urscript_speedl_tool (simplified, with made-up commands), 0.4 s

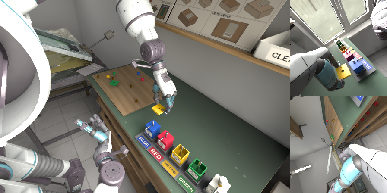R -229 489 431, -70 -50 51, 10 64 76, 119, tips 21 -14 152, 30 130 154, 6 130 154. L 92 472 512, 0 100 0, -61 0 79, 27, tips 21 -25 153, 22 -90 155, 9 -56 78. Base. Camera 1395, 2 63 78, 100 -3 0

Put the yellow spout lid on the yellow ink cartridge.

right: speedl(in_tool([0.000, 0.000, 0.000, 0.00, 0.00, 0.00]), a=5)
right: rq_move(0)
right: set_thumb([0.000, 0.000, 0.000])
right: set_index([0.000, 0.000, 0.000])
right: set_middle([0.000, 0.000, 0.000])
left: speedl(in_tool([0.012, -0.044, -0.011, 0.00, 0.00, 0.36]), a=5)
left: rq_move(229)
left: set_thumb([0.000, 0.000, 0.000])
left: set_index([0.000, 0.000, 0.000])
left: set_middle([0.000, 0.000, 0.000])
set_base([0.000, 0.000, 0.000])
